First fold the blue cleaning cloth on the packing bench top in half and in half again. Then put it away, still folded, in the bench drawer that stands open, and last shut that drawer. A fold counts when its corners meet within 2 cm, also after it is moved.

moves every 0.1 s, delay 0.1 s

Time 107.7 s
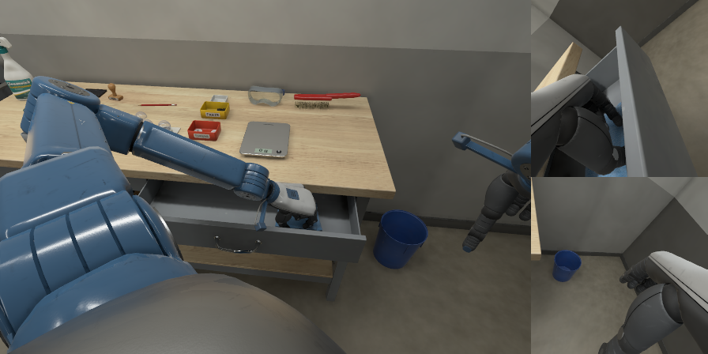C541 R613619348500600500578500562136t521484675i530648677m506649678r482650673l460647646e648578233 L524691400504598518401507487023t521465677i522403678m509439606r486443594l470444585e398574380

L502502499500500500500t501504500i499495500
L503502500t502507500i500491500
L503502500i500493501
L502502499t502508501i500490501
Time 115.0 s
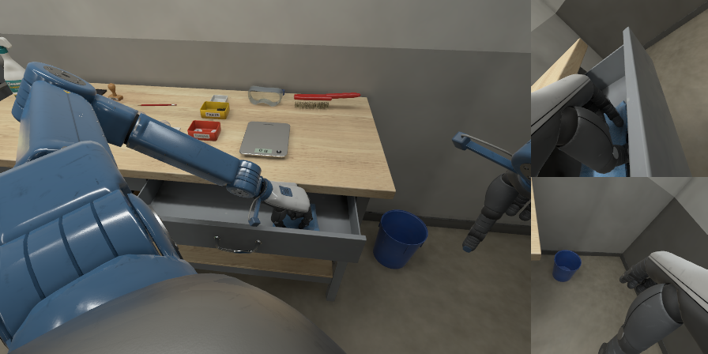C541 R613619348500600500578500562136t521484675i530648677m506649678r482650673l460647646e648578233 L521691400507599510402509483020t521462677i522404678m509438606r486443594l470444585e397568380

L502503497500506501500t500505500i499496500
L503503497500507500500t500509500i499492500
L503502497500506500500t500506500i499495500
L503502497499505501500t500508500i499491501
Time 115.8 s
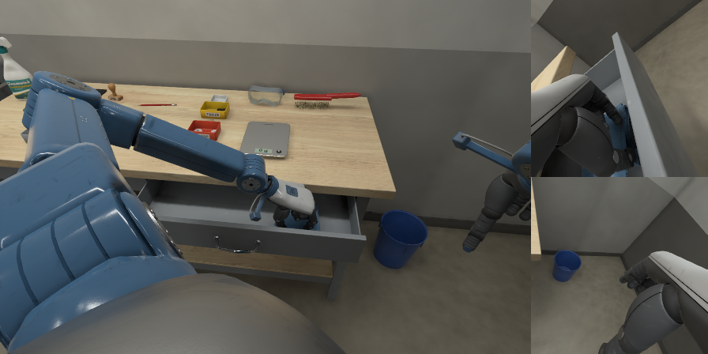C541 R613618348500600500578500562136t521484675i530648677m506649678r482650673l460647646e648578232 L524691399505600508400505498033t521471676i521395678m509438605r486443594l470444585e399573381

L503502496500504500500t501514500i500485500
L501502497t501514500i500485500
Lt501513500i500489500
L499502498
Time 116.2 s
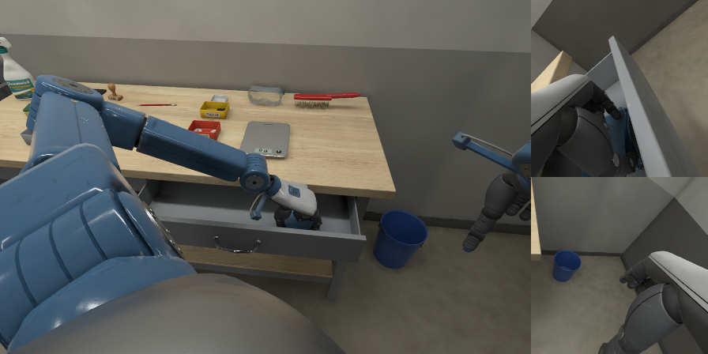C541 R613619348500600500578500562136t521484675i530648677m506649678r482650673l460647646e648578232 L525691398505600508400505501047t521479676i521383678m509438605r486443594l470444585e399574381

Lt501495500i501504500m500500499r500500499l500500499
Lt501481499i501517499m500500496r500500496l500500497
Lt502469496i503530497m500501495l501500496
Lt503467494i503531495m500500495r500500496l501499496
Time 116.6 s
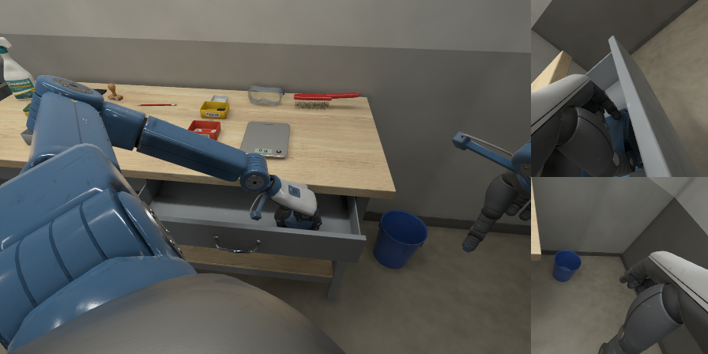C541 R613618348500600500578500562136t521484675i530648677m506649678r482650673l460647646e648578232 L525691398505600508400505501025t522465675i522397677m509438602r486443591l470444582e399574381

Lt502477495i502523495m500500495r500500496l501499496
Lt501489498i501511498m500500496r500500496
Lt500496500i500505500m500500496r500499496l501499497
Lt500498501i500502501m500500496r500499496l500499497
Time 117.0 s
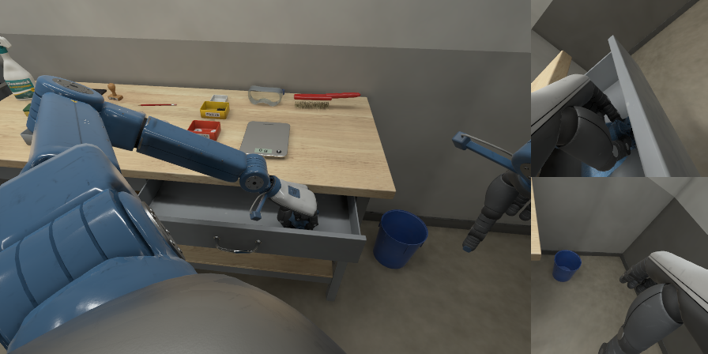C541 R613618348500600500578500562136t521484675i530648677m506649678r482650673l460647646e648578232 L525691398505600508400505501002t523449673i524412675m509438597r486443587l470443578e399574381

Lt499500502i499500501m500500496r500499496l500499497
Lt499501502i499499501m500500496r499499496l500499497
Lt499502501i499498501m500499497l500499497
Lt499502501m500498499r499498499l500499499
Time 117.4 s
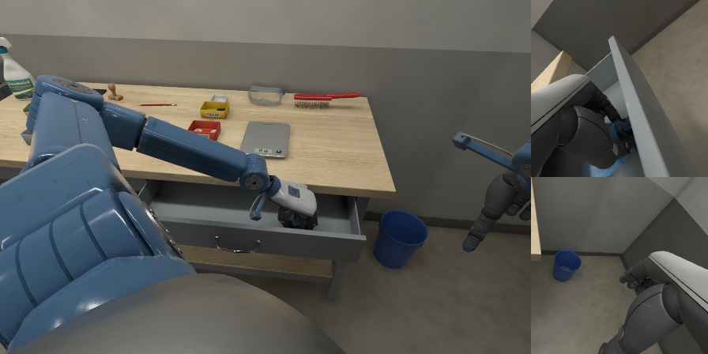C541 R613618348500600500578500562136t521484675i530648677m506649678r482650673l460647646e648578232 L525691398505600508400505501005t522450675i522410677m509438592r486442582l470442574e399574381

Lt499502501i499498501m500499502r500499501l500500502
Lt499503501m500500504r500500503l501501504
Lm500501506r500501504l501502504
Lt500502501m500501506r500501505l501502504
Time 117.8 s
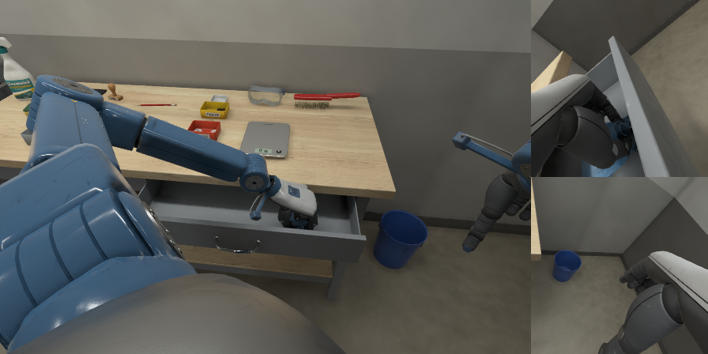C541 R613618348500600500578500562136t521484675i530648677m506649678r482650673l460647646e648578232 L525691398505600508400505501008t521452676i522408677m509438594r486441584l469442576e399574381

Li500499501m500500505r500501504l501501503
Lt500502501m500500504r500501504l501501503
Lt500503500i500498500m500500503
Lt500511501i499491500m500500503r500500503l500500502
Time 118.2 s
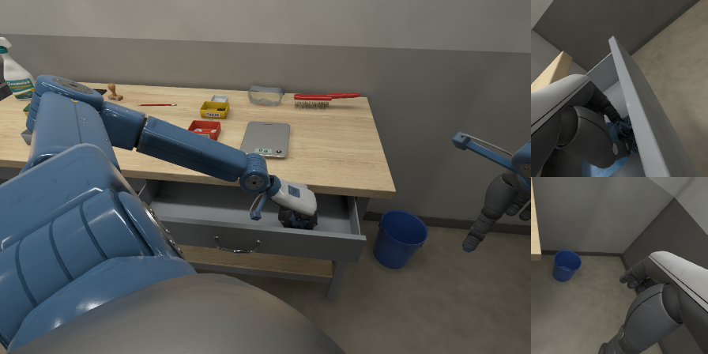C541 R613618348500600500578500562136t521484675i530648677m506649678r482650673l460647646e648578232 L525691398505600508400505501008t521453676i522408678m509438600r486442589l470444580e399574381

Lt500523501i499482501m500500503r500500503l500500503
Lt500527501i499478501m500500503r500500503
Lt501524500i500482500m499500503r500500503l500500502
Lt501519499i500487499
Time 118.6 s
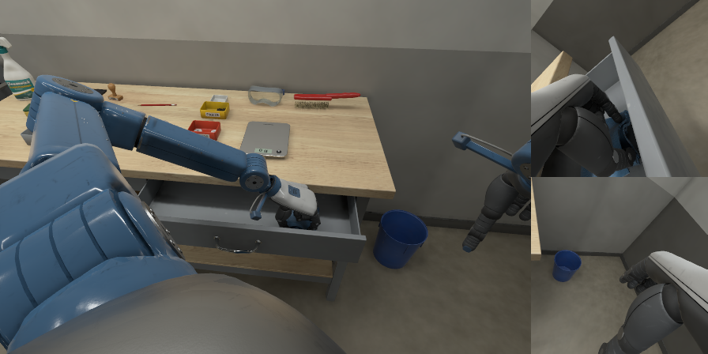C541 R613618348500600500578500562136t521484675i530648677m506649678r482650673l460647646e648578232 L525691398505600508400505501042t520476677i521387678m509439604r486443593l469444584e399574381

Lt502514499i501492499
Lt501511500
Lt501509500
L499501498t502509501i500496501
Lt502510501i500494501
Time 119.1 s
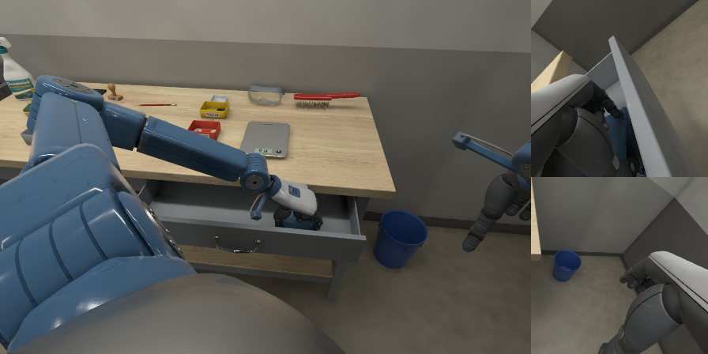C541 R613618348500600500578500562136t521484675i530648677m506649678r482650673l460647646e648578232 L525691398505600508400505501053t521485676i522382677m508438605r486442594l469444584e399574381

hold
L499502498t501510500i499494500
Lt501509500
L499499499t501511499i500494499
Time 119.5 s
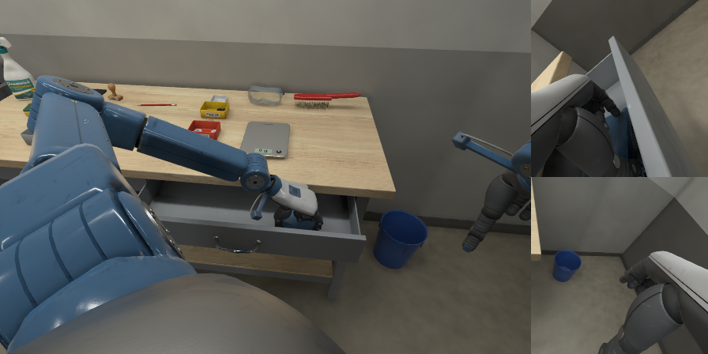C541 R613618348500600500578500562136t521484675i530648677m506649678r482650673l460647646e648578232 L525691398505600508400505502061t521490677i521377678m508438605r486442594l469444584e399574381

L499492499
L499484499t501500500i500501500
L500478499500500500500t500485501i500512501m501500498r500500498l501500499
L500476499499499501500t500472500i501523500m501500496r500500496l501499496
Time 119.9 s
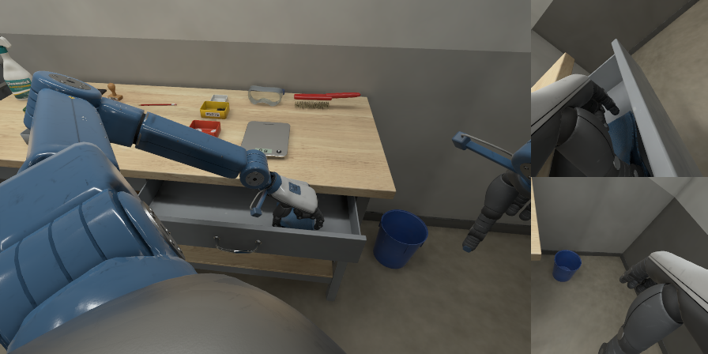C541 R613619348500600500578500562136t521484675i530648677m506649678r482650673l460647646e648578232 L525687398505600508400504501068t522496676i521374678m508438605r486442594l469444584e399572380

L500476499499497502500t499499500i500501500m500500501r500501500l501500501
L499478501499496502500t499501500i500497500
L500487500499498502500t499510500i499490500l500500502
L499495499499499501500t500505500i500495500l500500501
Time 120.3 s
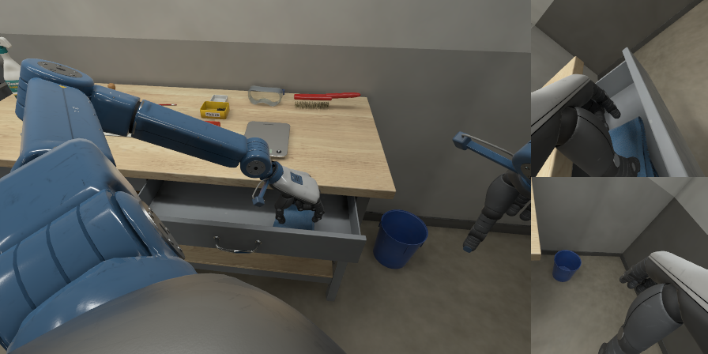C541 R613618348500600500578500562136t521484675i530648677m506649678r482650673l460647646e648578232 L525678398502600507400502498054t521486677i521382678m509439605r486443593l470444584e398566380

L500499499
hold
L500499499502502500500t500496500i500503500
L498501500506507500500t500492500i500507500
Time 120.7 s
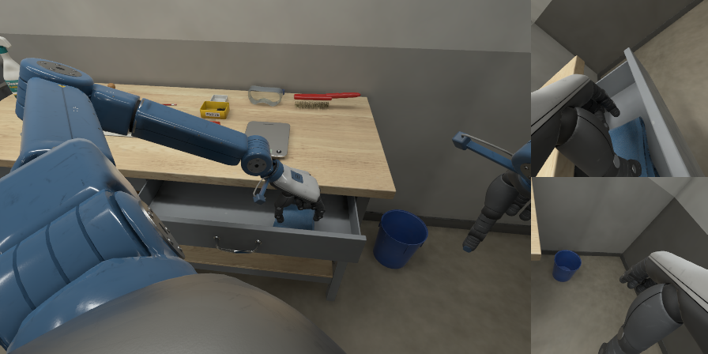C541 R613618348500600500578500562136t521484675i530648677m506649678r482650673l460647646e648578232 L525678399501600506400501497061t521490677i521377678m509438605r486443594l470444585e398566380

L497503502509511500500t500489500i500510500
L496503503511514499500t500489500i500510500
L495503503512514499500t500490500i500510500
L495504503512514499500t500491500i500511500
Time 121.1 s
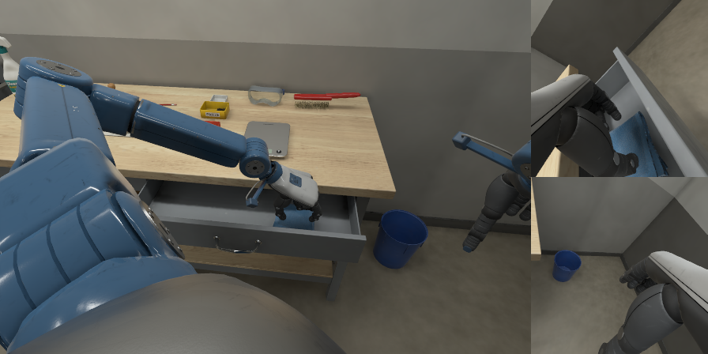C541 R613618348500600500578500562136t521484675i530648677m506649678r482650673l460647646e648578232 L524679401504598519401502514043t521478677i521389678m509438605r486443594l470444585e398565380

L495504503511514500500t500492500i500505500
L496504503511514500500t500497500i500505500
L496503503510512500500t500497500i500503500
L498502501506507500500t500496499i500507499m500500499r500499499l500500499
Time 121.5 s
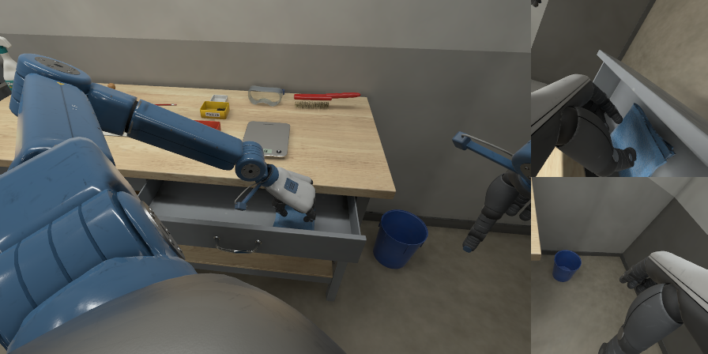C541 R613618348500600500578500562136t521484675i530648677m506649678r482650673l460647646e648578232 L522681403510594533406498533031t521470677i522397678m509439605r486443594l470444585e397564380

Lt500500499i500501500m500499500r500499500l500501500
Lt500501500
Lt500499500i500501500m500500501
Lt500499500l501500500
Lt501490499i501512498m500500498r500500498l501499498
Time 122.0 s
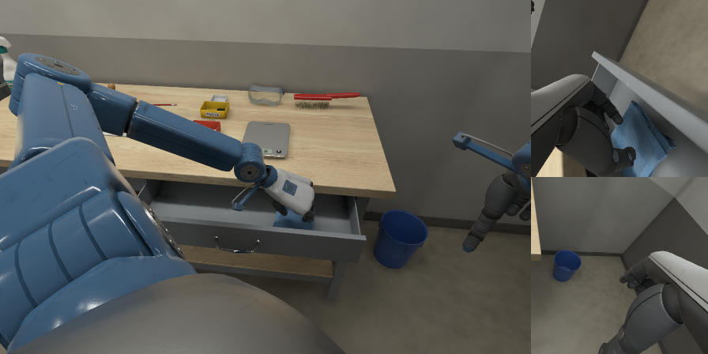C541 R613618348500600500578500562136t521484675i530648677m506649678r482650673l460647646e648578232 L522682404511593536407497537028t521468676i522399678m509438605r486443594l469445585e397564380

Lt500499500i499501500m500499500r500500501l501500500
Lt500496500i500504500r499500500
Lt499503501i499496501m500500502r500500501l500500501
Lt499504500i499496500
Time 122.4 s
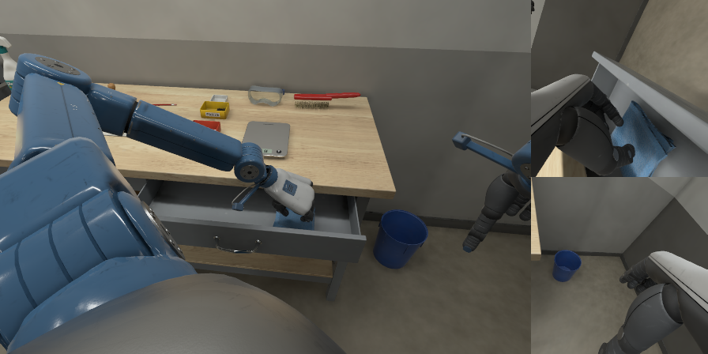C541 R613618348500600500578500562136t521484675i530648677m506649678r482650673l460647646e648578232 L522682404511593535407497537021t522464676i522404678m509438605r486443593l470445585e397564380

hold
Lt500503500
Li500499500
L499501498
L499507498
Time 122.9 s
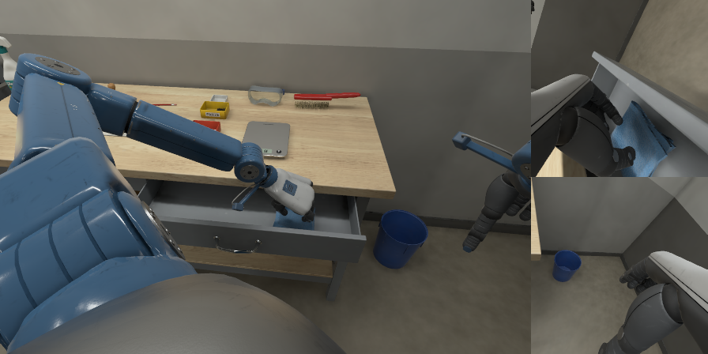C541 R613618348500600500578500562136t521484675i530648677m506649678r482650673l460647646e648578232 L522682404511593535407497537028t521468676i522399678m509438606r486443594l470445585e397564380

L500513498
L500515498
L500514499
L499513499
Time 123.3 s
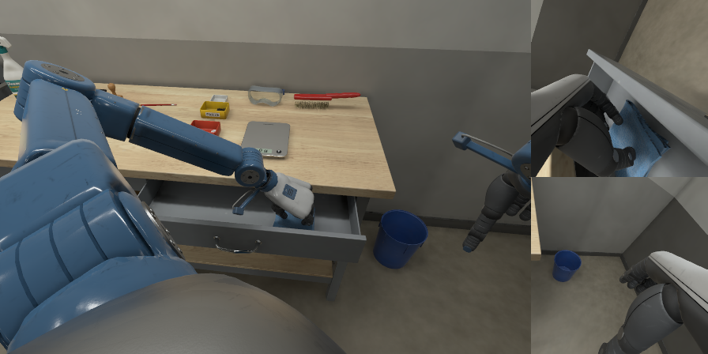C541 R613618348500600500578500562136t521484675i530648677m506649678r482650673l460647646e648578232 L522686404511593535407497537028t521468676i522399678m509438606r486443594l470445585e398568380

L500511498
L499506498
L499502498500498500500
L500502499498492501500
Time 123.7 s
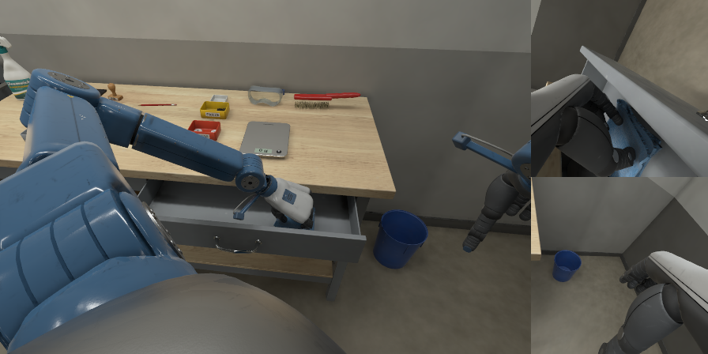C541 R613618348500600500578500562136t521484675i530648677m506649678r482650673l460647646e648578232 L522691404512593535407498537028t521468676i522400678m509438606r486443594l470445585e398571380

L501502500496485502500
L501501500496482502500i500498501
L501501500496482501500t502500501
L500501500496482501500t503500501i499498501
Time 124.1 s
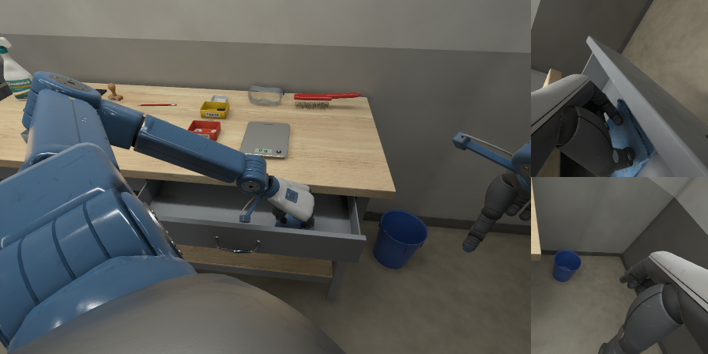C541 R613619348500600500578500562136t521484675i530648677m506649678r482650673l460647646e648578232 L522691404505594533402498521027t520468676i522400678m509438606r486443594l470445585e399573380

L500501501496481501500
L500502501496481500500t503500500i499498500e502518498
L500499501497483500500
L498493503t503501500
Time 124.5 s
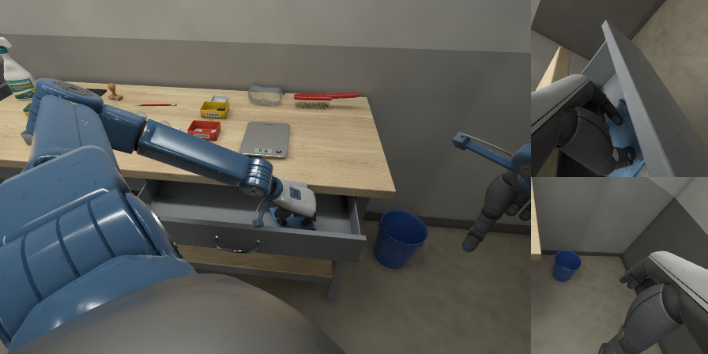C541 R613618348500600500578500562136t521484675i530648677m506649678r482650673l460647646e648578233 L523690404496596527400498494027t520467677i521400678m509438606r486443594l470444585e399577380

L498486503
L499481504499498500500
L499479504499500500500i500499500
L498484503501507499500t499500500i500501500
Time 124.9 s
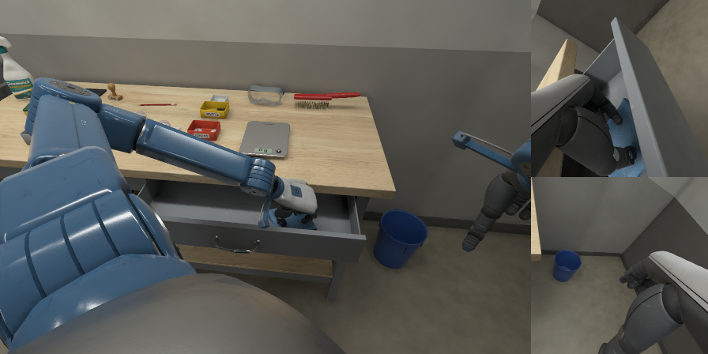C541 R613618348500600500578500562136t521484675i530648677m506649678r482650673l460647646e648578233 L522686403494596526401497488028t523468677i521398678m509438606r486443593l471445584e398573380

L496491503502513499500t498500500l498500501
L494497502502516500500i500501500
L494499500502517500500
L494499498503517500500
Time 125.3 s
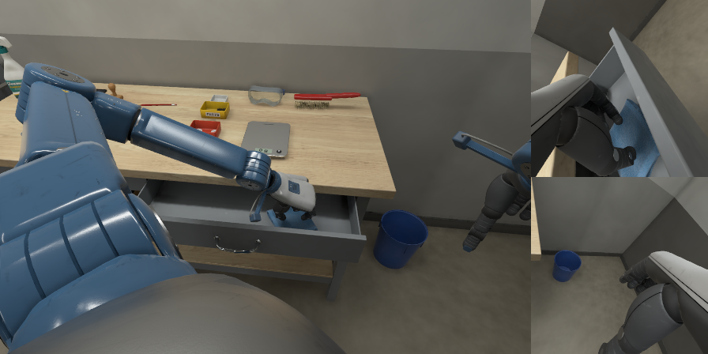C541 R613618348500600500578500562136t521484675i530648677m506649678r482650673l460647646e648578232 L521684405499595530400498504028t522468677i521399678m509438606r486443594l470445585e398567380

L494499498504517500500l501500500
L494500497504517499500
L495503497503515499500
L496508499502510500500
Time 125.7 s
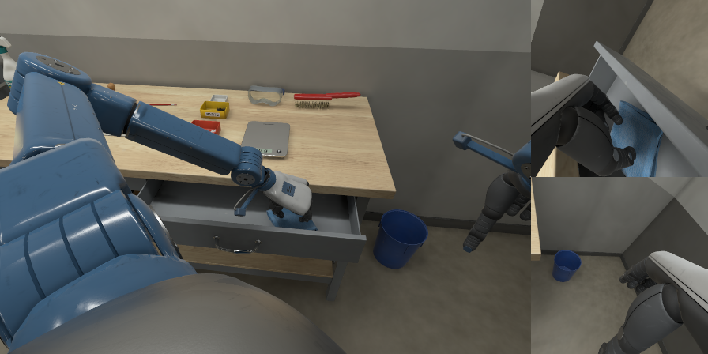C541 R613618348500600500578500562136t521484675i530648677m506649678r482650673l460647646e648578232 L520684404508593535404498528028t521468677i521399678m509438606r486443594l470445585e397563380

L498513498501505500500
L499516498
L500513498
L500507498
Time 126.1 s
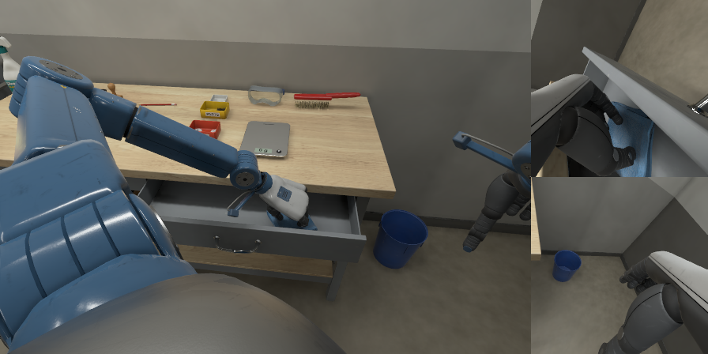C541 R613618348500600500578500562136t521484675i530648677m506649678r482650673l460647646e648578232 L519689404512593535407498537028t521468677i521399678m509438606r486443594l470445585e397566380

L499502498500498501500
L500502499498492501500
L501502499497487501500
L501501500496483501500t502500500
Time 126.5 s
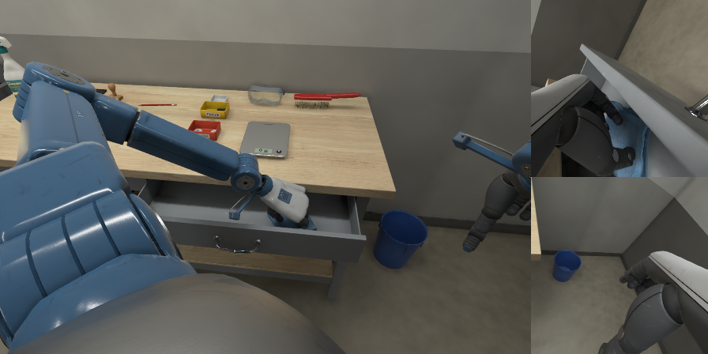C541 R613618348500600500578500562136t521484675i530648677m506649678r482650673l460647646e648578232 L519690405510593535406498533028t520468677i521399678m509438606r486443594l470445585e397568380

L500501500496482502500
L500501500496481501500t503500500
L500502500496481501500
L500501501496482500500
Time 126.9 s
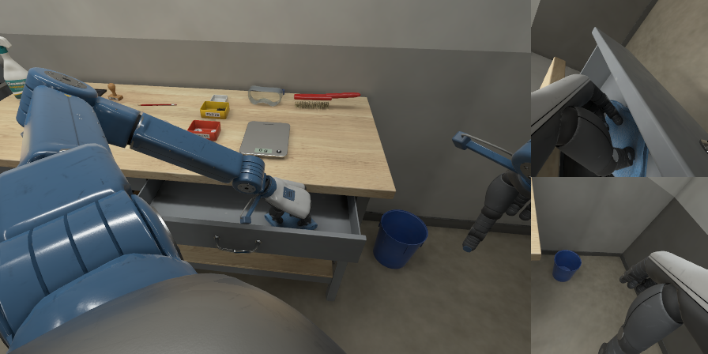C541 R613618348500600500578500562136t521484675i530648677m506649678r482650673l460647646e648578232 L519690405501595530401498510027t520468677i521399678m509438606r486443594l470445585e398571380

L500500501496483500500t503501500e499517497
L499494502498488500500
L498488503t503500500
L498482503
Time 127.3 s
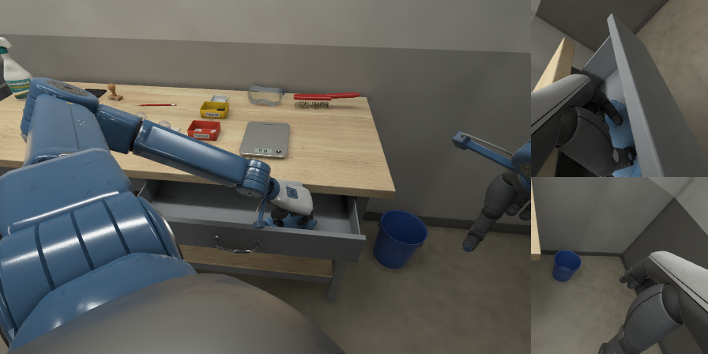C541 R613618348500600500578500562136t521484675i530648677m506649678r482650673l460647646e648578233 L519689404494596526401497489028t522468676i521399678m509438606r486443594l471445584e397573380

L499479504
L500483504t499500500
Ll498499501
Lt498500500
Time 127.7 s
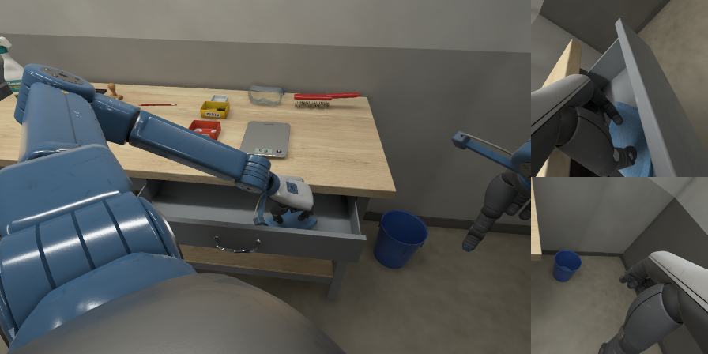C541 R613618348500600500578500562136t521484675i530648677m506649678r482650673l460647646e648578233 L519684404495596527401498488028t523468677i521399678m509438606r486443593l471445584e397568380

L499496503498499500500
L499496503498500500500l498499502
L498496503500506500500
L497496502501512500500
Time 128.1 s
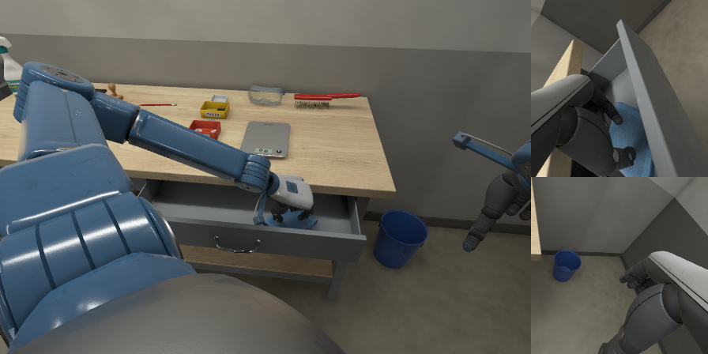C541 R613618348500600500578500562136t521484675i530648677m506649678r482650673l460647646e648578232 L519684404496596527401498489028t521468677i521399678m509438606r486443593l470445584e397567380

L495496500502516501500l498500502
L495497498502517501500l498500502
L495498497503517500500
L494498497503517500500l501500499
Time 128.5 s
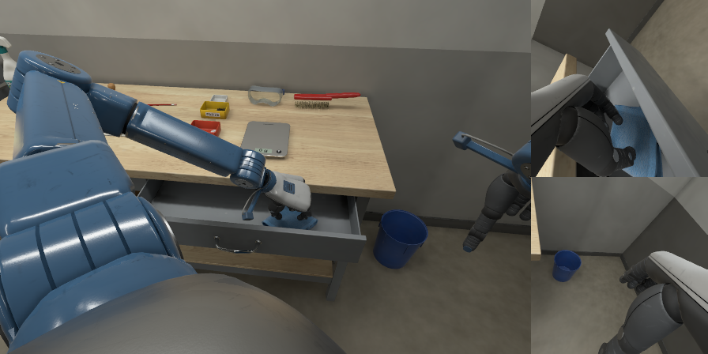C541 R613618348500600500578500562136t521484675i530648677m506649678r482650673l460647646e648578232 L518684404501595531400498508028t521468677i521399678m509438606r486443594l468444586e397562380

L494499496503516500500l502500499
L495500496503516500500l502500499
L497506497503511499500
L498512497501506499500
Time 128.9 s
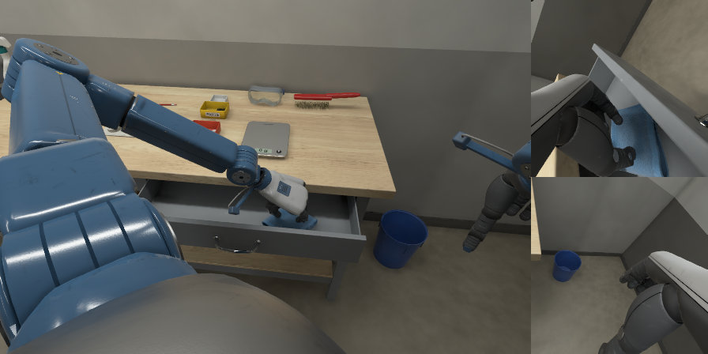C541 R613618348500600500578500562136t521484675i530648677m506649678r482650673l460647646e648578232 L517684404510593535406497534028t521468677i521399678m509438606r486443594l470444585e398558381

L499516497500502500500
L500514498
L500509497
hold
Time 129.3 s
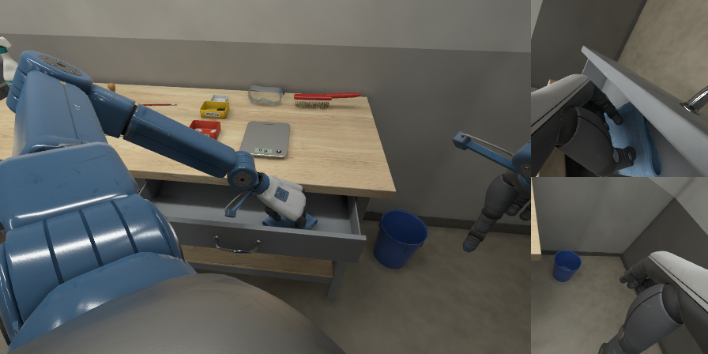C541 R613618348500600500578500562136t521484675i530648677m506649678r482650673l460647646e648578232 L517690404511593534407498536028t521468677i521399678m509438606r486443594l470444585e397565380

L499500498499494501500
L500501500497488501500
L501500501496484501500t501500500
L501500501496482502500e496519496
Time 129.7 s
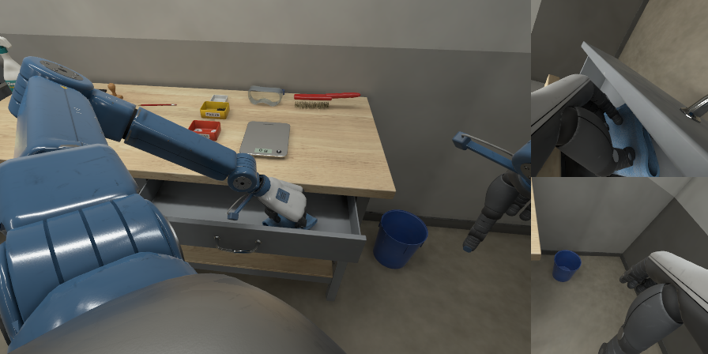C541 R613618348500600500578500562136t521484675i530648677m506649678r482650673l460647646e648578232 L517690404508594533404498529028t520468676i521399678m509438606r486443594l470444585e397566380

L501500502496481502500t502500500
L500500502496481501500
L500500503496481500500
L499500504496481500500t502500501
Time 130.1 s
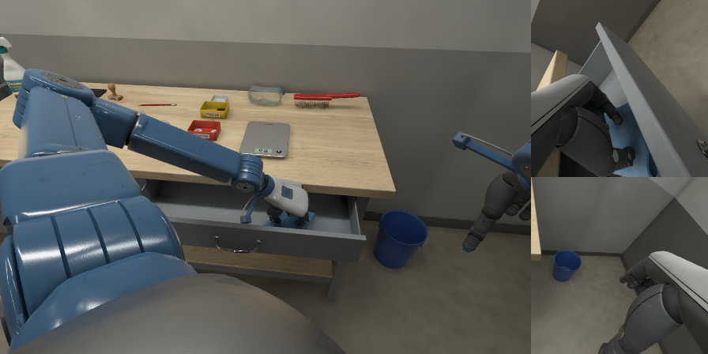C541 R613618348500600500578500562136t521484675i530648677m506649678r482650673l460647646e648578233 L517690405498596527400497502027t520468676i521400678m509438606r486443594l470444585e396573378

L498496505497484500500
L497489506t503500500i500499500
L498482506
R500499499 L499477507l498500500
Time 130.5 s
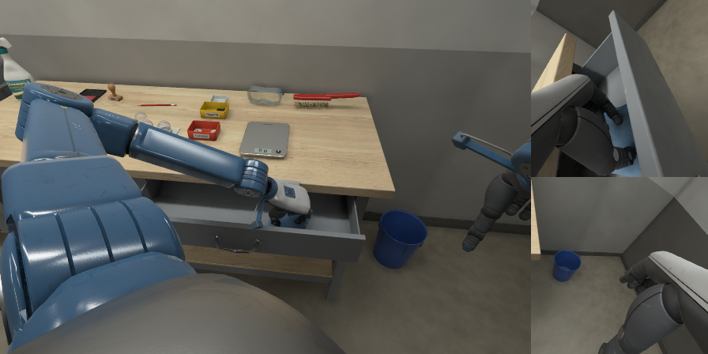C541 R613618348500600500578500562136t521484675i530648677m506649678r482650673l460647646e648578233 L517689405493596526401496487027t522468677i521399678m509438606r486443593l471444584e395575378

L498476505495501499500t499500500l498500501
R500499497 L497478502491505499500e515448513
L496482500489507498500t498500500
L496485499489507498500l498500502
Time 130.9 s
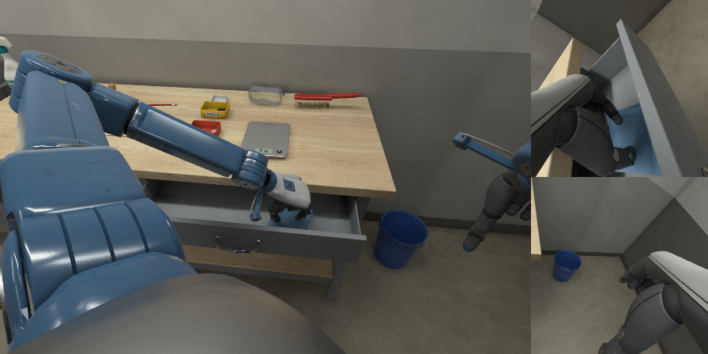C541 R613618348500600500578500562136t521484675i530648677m506649678r482650673l460647646e648578233 L517683404495597523400497491028t522468677i522399678m509438606r487443593l471445584e399560382

R500499499 L496485499490506498500l497499502
L497486498492505499500
L499488498493505499500l497500501
L499490497493505499500l498500501
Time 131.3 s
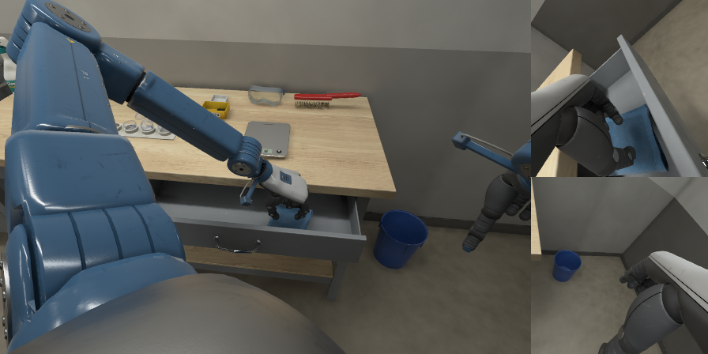C541 R613618348500600500578500562136t521484675i530648677m506649678r482650673l460647646e648578232 L516679402499599513400498501028t521468677i522399678m509438606r486443594l469444585e409541385

L499491496493505499500e584439513
L500493496495503500500e563459507
Ll501500500e538481504
hold
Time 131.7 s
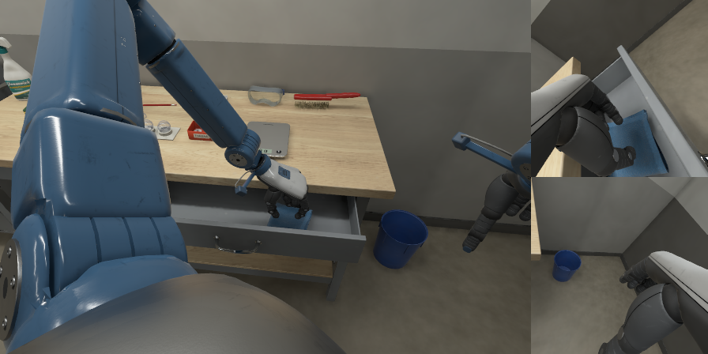C541 R613619348500600500578500562136t521484675i530648677m506649678r482650673l460647646e647578232 L515677401501600505400500508028t521468677i522399678m509438606r486443594l468444586e431520389

L498498498
hold
R501499499 L494501498499503496500
L488505498497506490500l501500499
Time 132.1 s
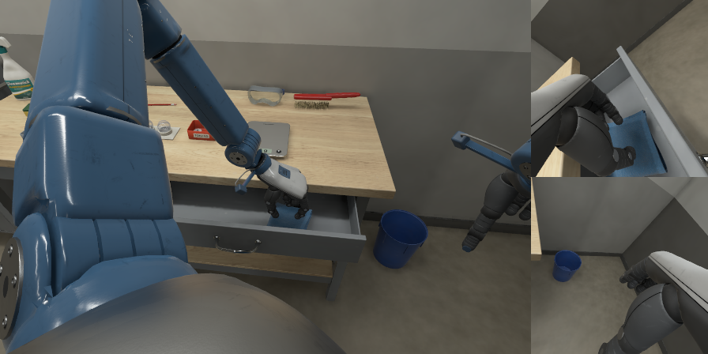C541 R613618348500600500578500562136t521484675i530648677m506649678r482650673l460647646e648578232 L515676401501600505400500508028t521468677i522399678m509438606r486443594l469444585e434518389

L482509497496508486500
R499499498 L481510497496509485500
L484511497497507488500
L490513497498505493500
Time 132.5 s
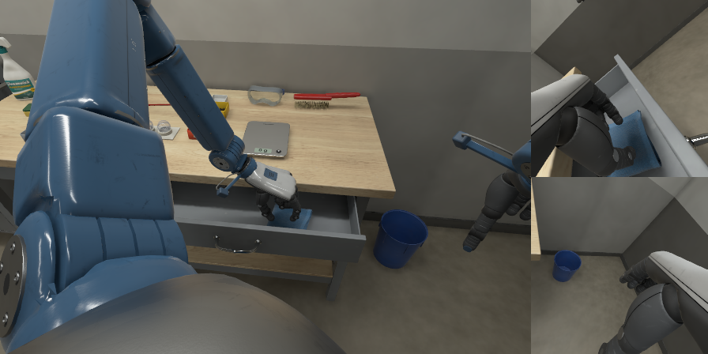C541 R613618348500600500578500562136t521484675i530648677m506649678r482650673l460647646e648578232 L510680400520598499404519519028t521468677i522399678m509438606r486443594l470444585e431525391

L496513497499502497500
L499512499
L499507499
L499502499
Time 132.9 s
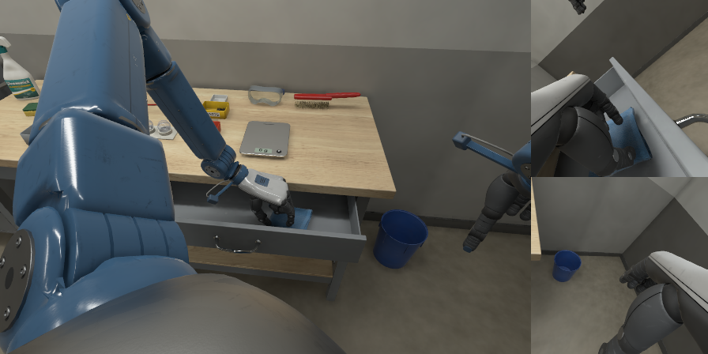C541 R613618348500600500578500562136t521484675i530648677m506649678r482650673l460647646e648578232 L508685399524597497405524521028t521468677i522399678m509438606r486443594l470444585e430531392

hold
hold
L502498498
L504498498
